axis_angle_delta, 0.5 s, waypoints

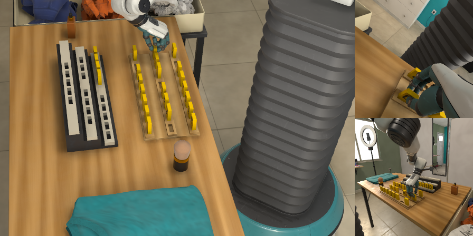R 151 -500 58, 0 -1 -100, -63 78 -1, 6, tips 15 36 124, 24 58 125, 6 57 126, -10 40 63, -21 39 57. Base. Camera 1541 267 1322, -64 -30 -71, -48 87 6

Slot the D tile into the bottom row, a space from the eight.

position: 3.1 -0.3 7.3; rotation: 0.02 0.00 -1.00 19.9; gripper: 0.0; thumb: 0.2 1.2 -0.4; index: -0.1 -0.7 -0.2; middle: 0.0 -0.7 -0.3; ring: 0.0 0.0 -0.5; little: 0.0 0.1 -0.4
base: 0.0 0.0 0.0
